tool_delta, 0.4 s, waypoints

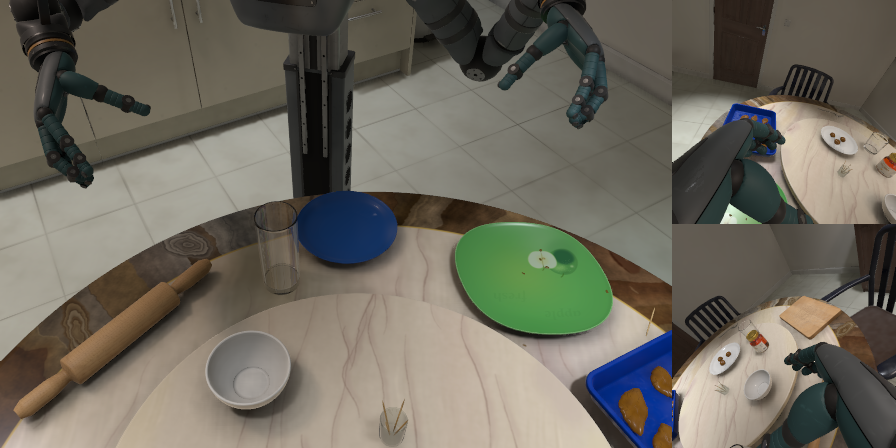R -284 451 606, 82 48 -31, -43 18 -88, 96, tips 15 -12 123, 21 106 124, 4 106 125, -13 107 122, -28 104 102. L 273 428 671, -58 59 -56, -67 4 74, 91, tips 15 6 124, 21 -99 125, 4 -100 125, -13 -101 122, -28 -100 104. Camera 745, 0 71 71, 100 0 0

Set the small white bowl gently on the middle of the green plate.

R500501499500500500500 L530489592502500489464t500480500i500518500m500519500r500520500l501513505
